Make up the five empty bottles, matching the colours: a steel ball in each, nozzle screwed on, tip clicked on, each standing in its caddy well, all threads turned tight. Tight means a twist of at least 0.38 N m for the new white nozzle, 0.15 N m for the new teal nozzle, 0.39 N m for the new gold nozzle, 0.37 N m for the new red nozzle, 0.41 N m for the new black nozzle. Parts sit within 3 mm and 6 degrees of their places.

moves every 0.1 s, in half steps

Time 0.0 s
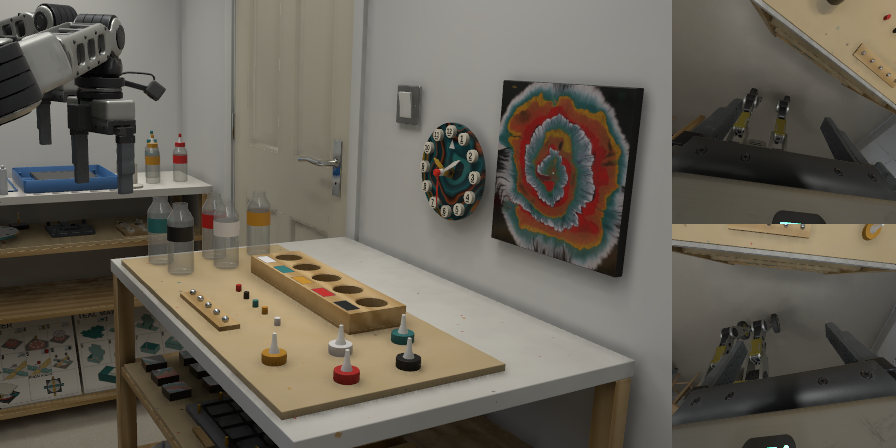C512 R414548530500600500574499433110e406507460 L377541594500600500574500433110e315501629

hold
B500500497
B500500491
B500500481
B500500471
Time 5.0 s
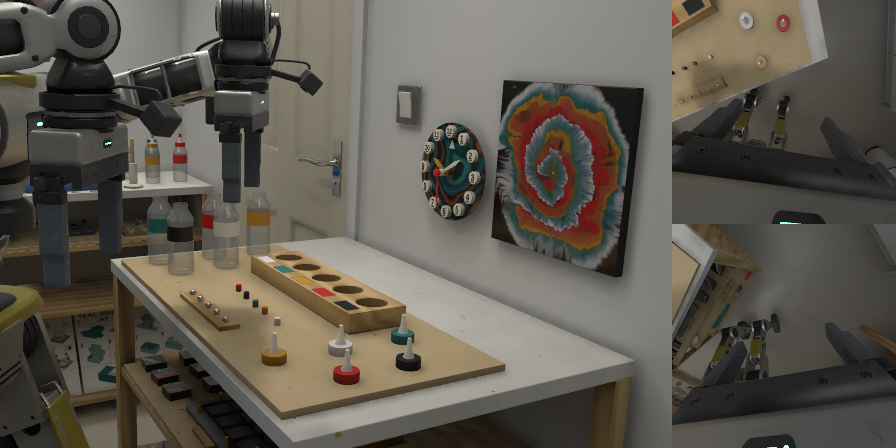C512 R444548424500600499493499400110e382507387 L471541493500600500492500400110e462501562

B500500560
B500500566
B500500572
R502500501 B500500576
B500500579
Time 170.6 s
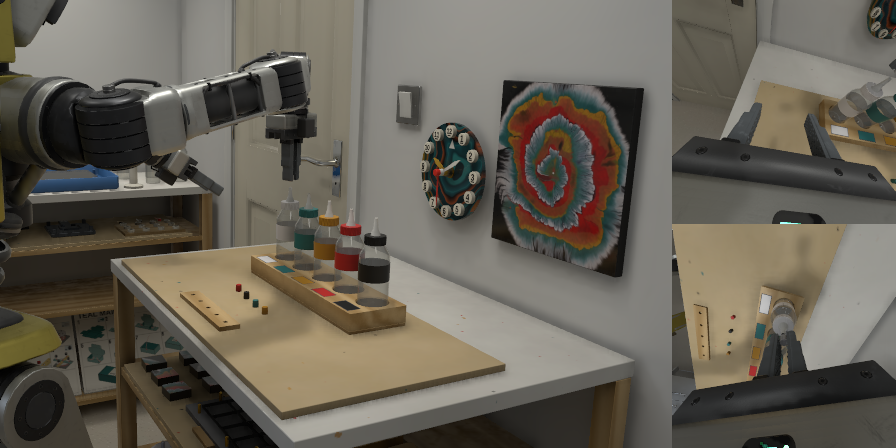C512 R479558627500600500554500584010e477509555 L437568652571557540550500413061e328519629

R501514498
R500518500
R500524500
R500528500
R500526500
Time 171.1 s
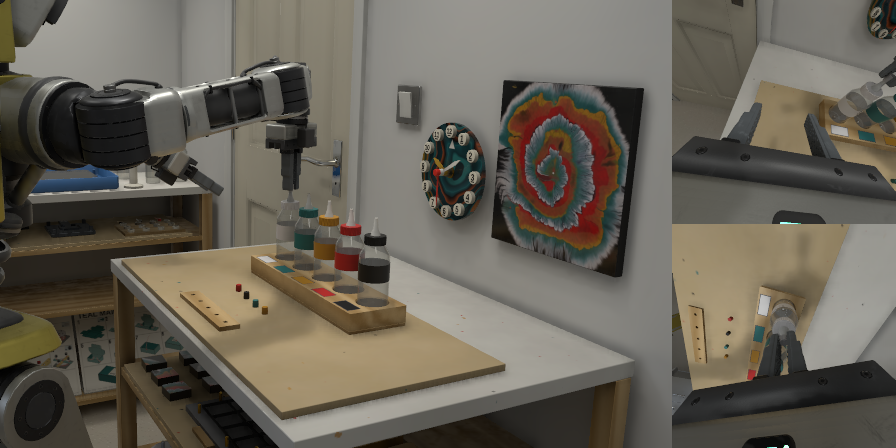C512 R479563627500600500554500584010e478511555 L437568652571557540550500413061e328519629

R500524500
R501526498
hold
hold
hold
R500516500
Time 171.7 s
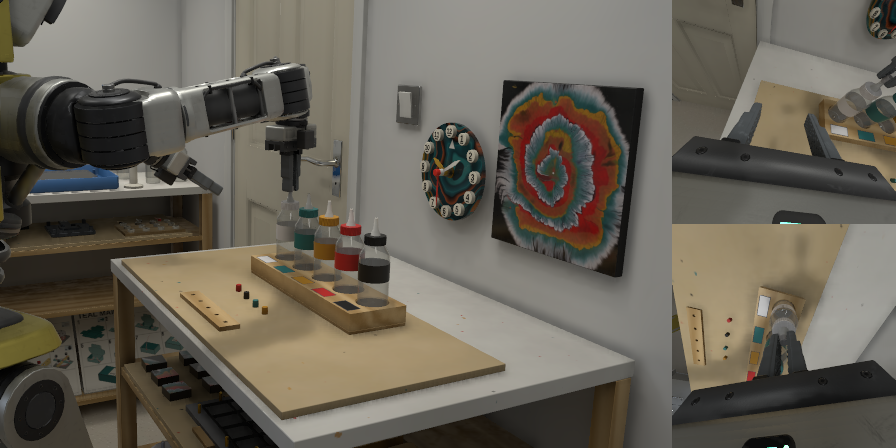C512 R479563627500600501554499584010e478511555 L437568651571557540550500413061e328519629

R502506501
R502496501
R500490500
R498488499
hold
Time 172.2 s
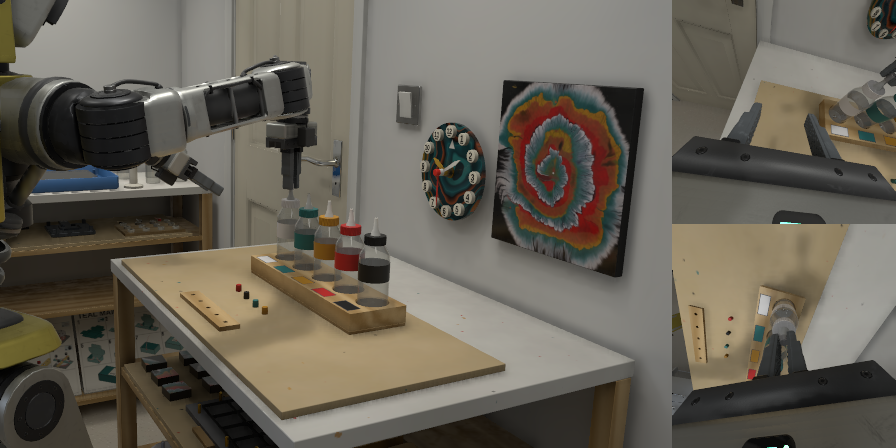C512 R479562627500600500554500584010e478510555 L437568652571557540550500413061e328519629

hold
hold
R502506501
R500510500
R500508500
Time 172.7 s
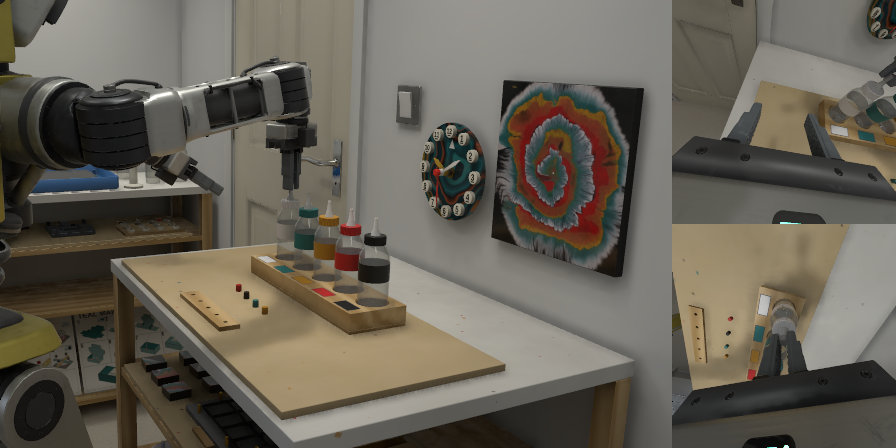C512 R479562627500600500554500584010e478511555 L437568652571557540550500413061e328519629

R500504500500500500512
hold
R500500500
hold
hold
hold
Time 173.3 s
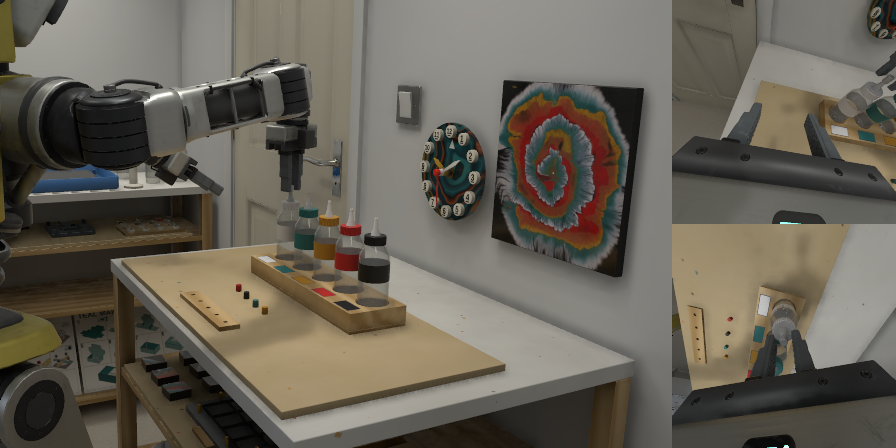C512 R479563627500600500554500584022e478511555 L437568652571557540550500413061e328519629

R500486500
R498474499
R495464492500498500500
R489468484500496500500
R478498468500494500500e529486468
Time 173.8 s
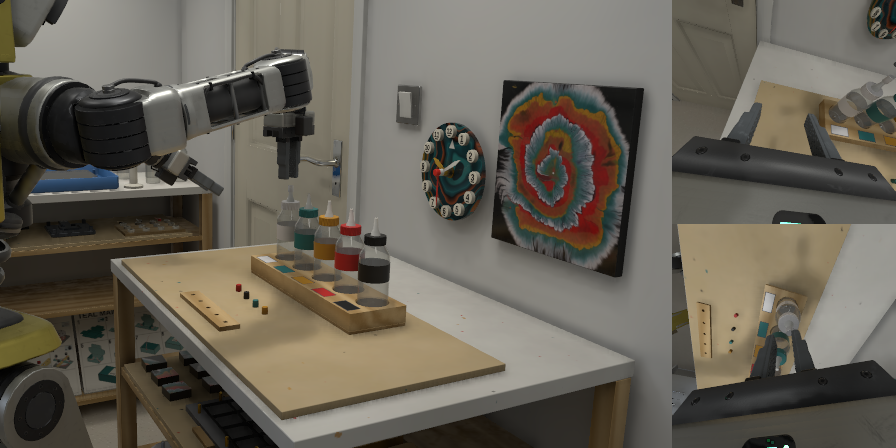C512 R478556625500600500552500585022e479508554 L437568652571557540549500413061e328519629

R468532452500492500500
R463560442499492502500
R459574440499492502500
R459580440500492500500
R459582440500492500500
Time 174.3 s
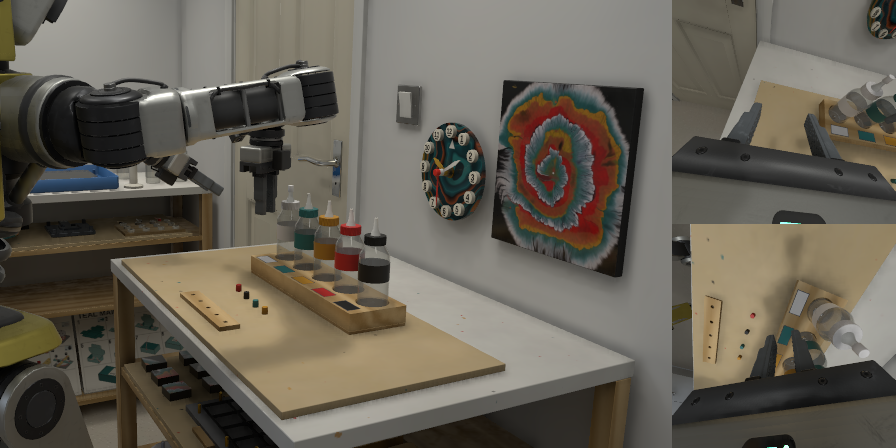C512 R467574609500600500545500589022e489512542 L437568652571557540549500413061e328519629

R460584443499492502500
R462586446499492502500
R468584452500492500500
R471576459500494500500
R478556470500496500500
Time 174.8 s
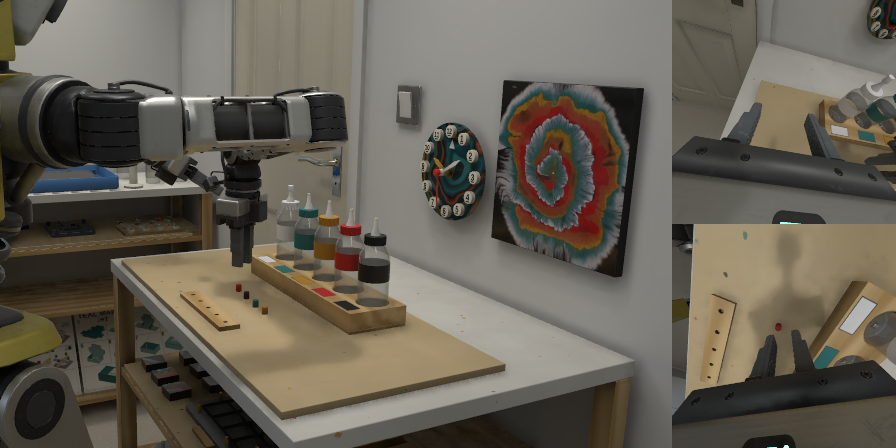C512 R458596596500600500540500592022e494521537 L437568652571557540550500413061e328519629

R487534483500496500500
R495516492
hold
hold
hold
R502514501
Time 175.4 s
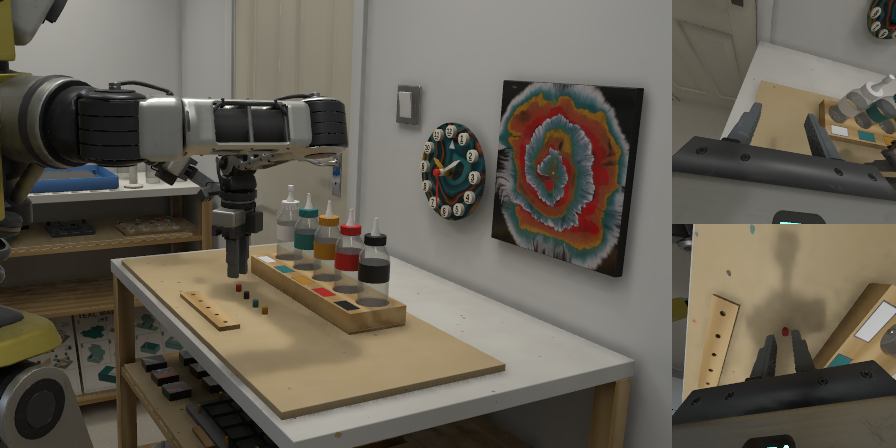C512 R457599595500600500538500592022e494523536 L437568652571557540550500413061e328519629

R504528500
R503534499e496510507
R502530501
R502518501
hold
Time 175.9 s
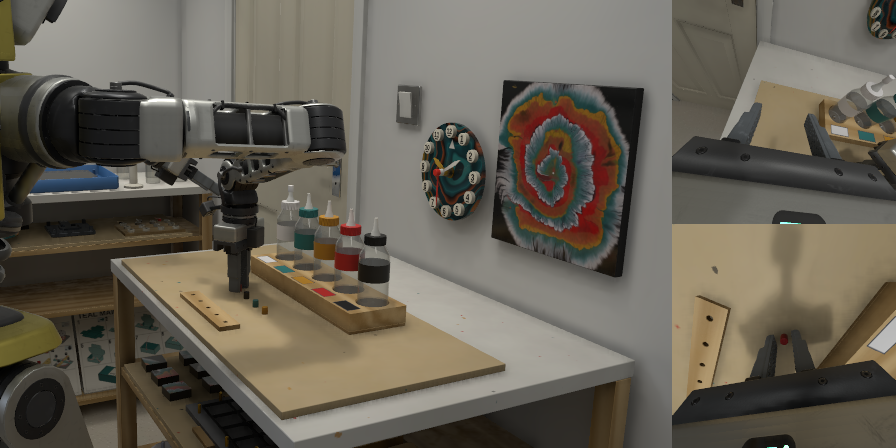C512 R458606595500600500538500592022e493526537 L437568652571557540550500413061e328519629

hold
R500500500499500502478
hold
R500500500
hold
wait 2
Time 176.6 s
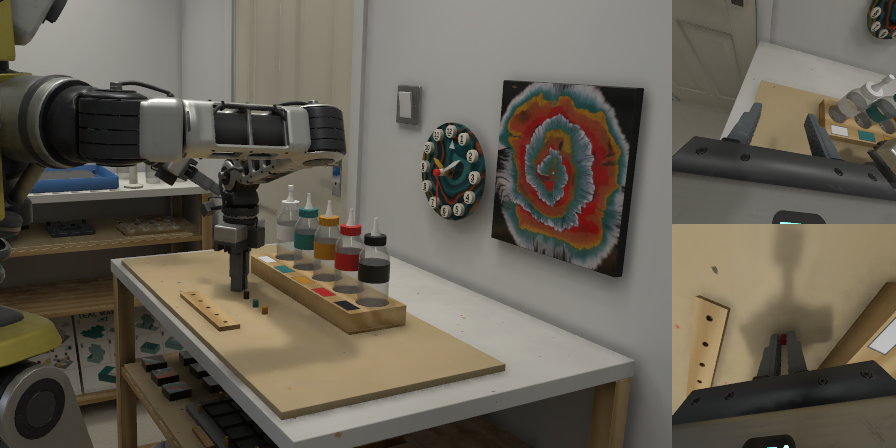C512 R458606595499600500538501592010e493526537 L437568652571557540550500413061e328519629

R500488500
R500476500
R509462496
R522452490
R543440484
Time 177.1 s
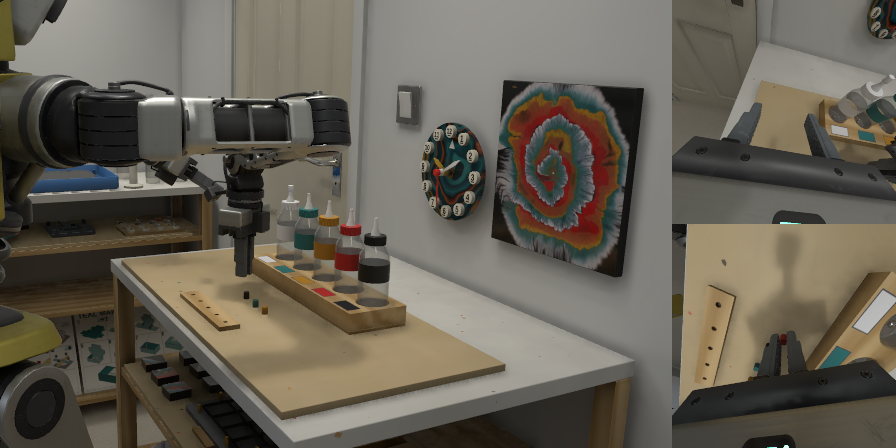C512 R461597593499600500538500592010e495522534 L437568652571557540549500413061e328519629

R557432479
R567430475
R570430475
R570430475
R570430475
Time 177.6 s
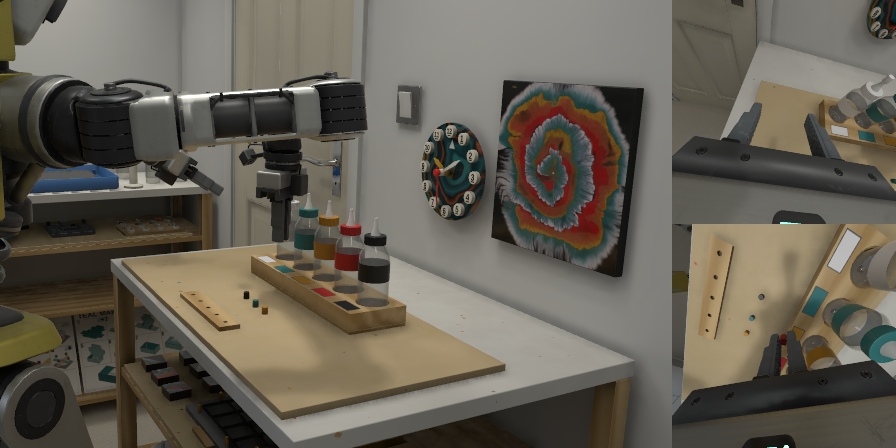C512 R479577587499600500538500592010e500515520 L437568652571557540549500413061e328519629

R570430475
R571430473e505474458
R575436473
R579442471
R577456470
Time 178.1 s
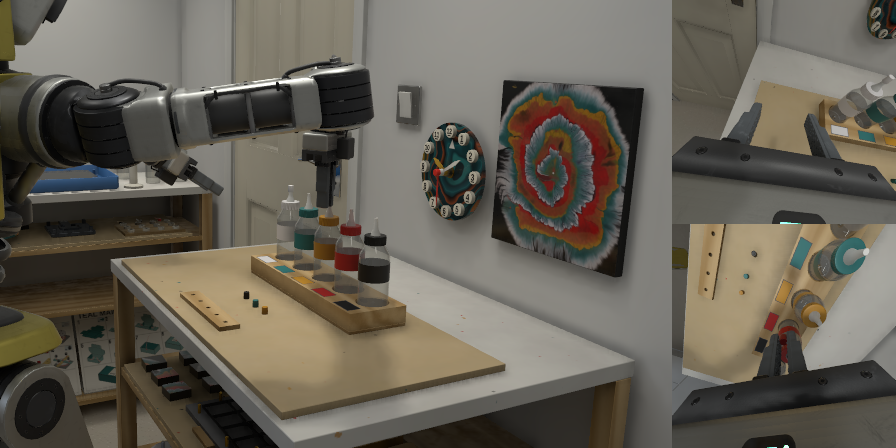C512 R499560579499600500538501592010e501510508 L437568652571557540550500413061e328519629

R571470473
R555486480499500497500
R536494487
hold
R503500499
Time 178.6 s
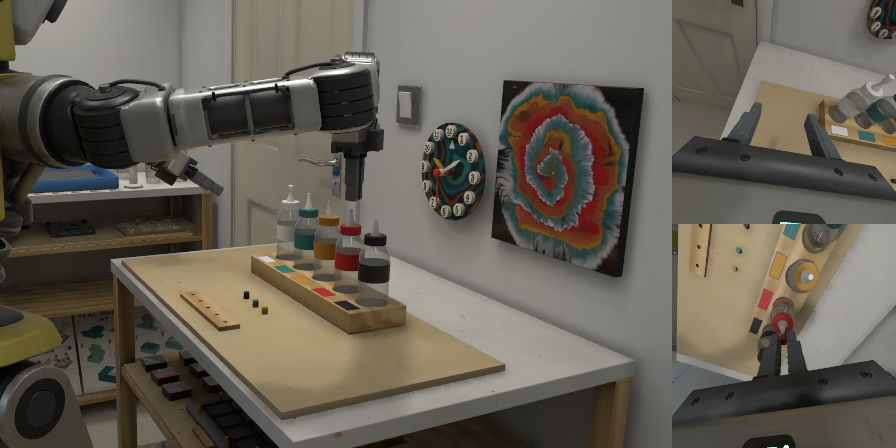C512 R509557575500600500538500592010e502510504 L437568652571557540550500413061e328519629

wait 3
R500502500
R498506499
R498508499
R498508499
R498512499
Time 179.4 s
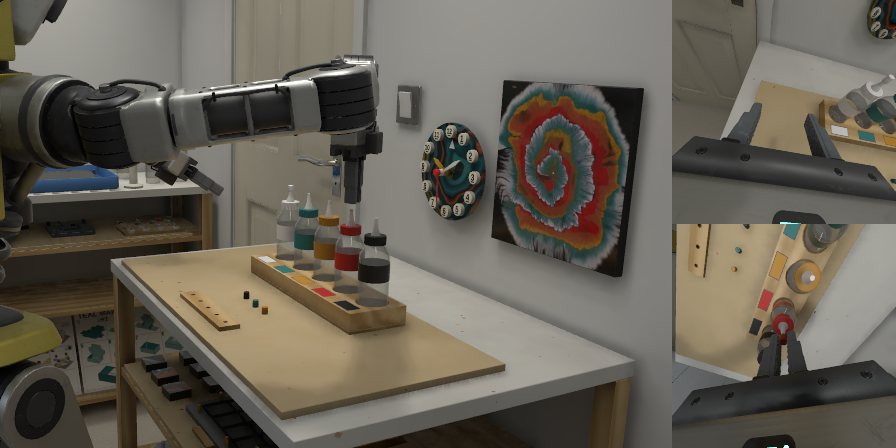C512 R509559575500600500538500592010e502511504 L437568652571557540550500413061e328519629

R499518497
R501524498
R502526501
R500526500
R498526499
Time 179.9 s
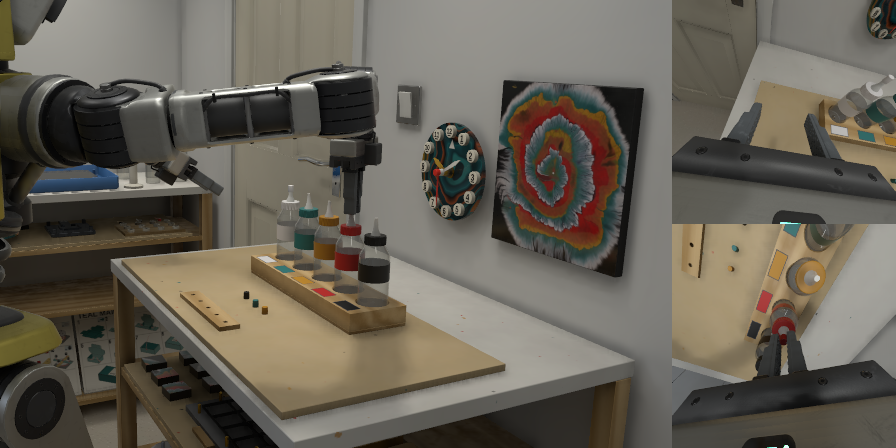C512 R509563575500600500538500592010e502512503 L437568652571557540550500413061e328519629

R501526498
hold
hold
hold
R501516498
R501508498
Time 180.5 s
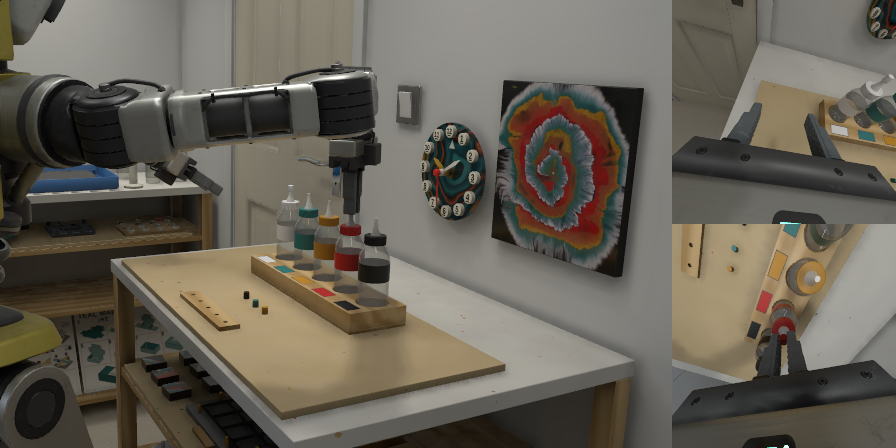C512 R509563575500600500538500592010e502512503 L437568652571557540550500413061e328519629

R501498498
R501490498
R500488500
hold
hold
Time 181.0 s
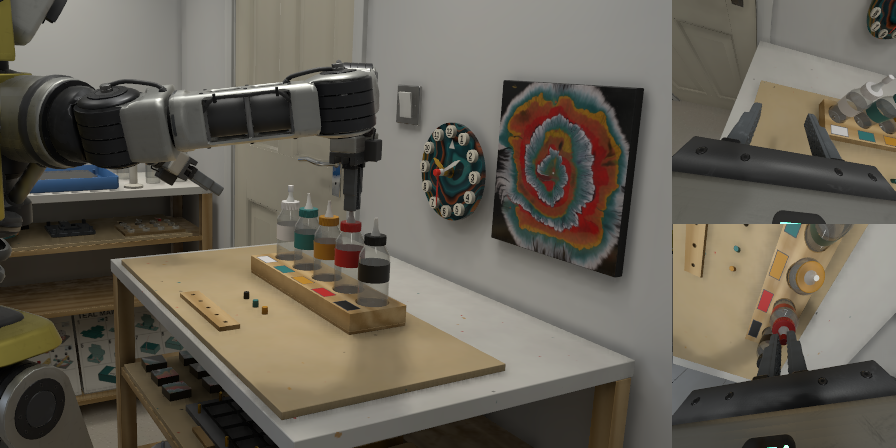C512 R509562575500600500538501592010e502512503 L437568652571557540550500413061e328519629

hold
R500506500
R500512500
R500510500
R500504500500500500512
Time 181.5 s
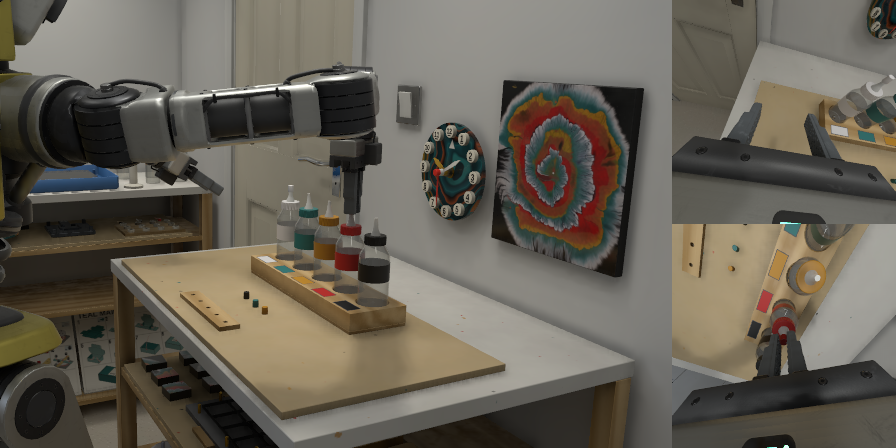C512 R509563575500600500538500592010e502512503 L437568652571557540550500413061e328519629

hold
hold
hold
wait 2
R500486500
R498472499
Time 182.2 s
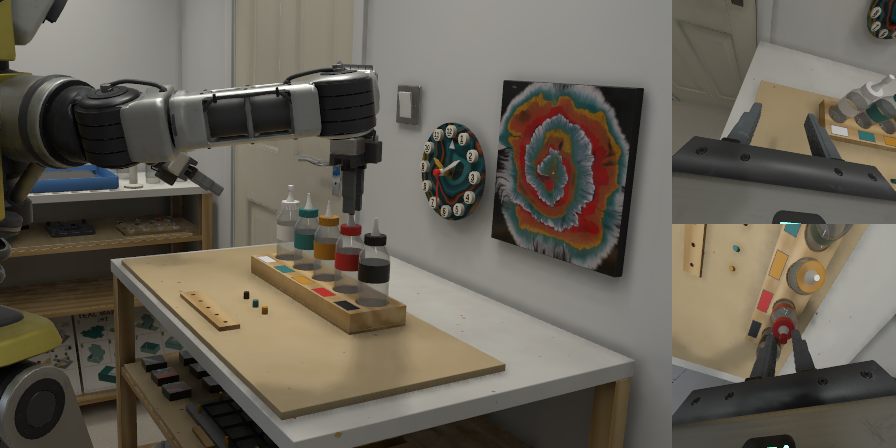C512 R509561575500600500538500592022e502512503 L437568652571557540550500413061e328519629

R492464498e498484496
R482470496e498484496
R462498489
R445532483
R435558479
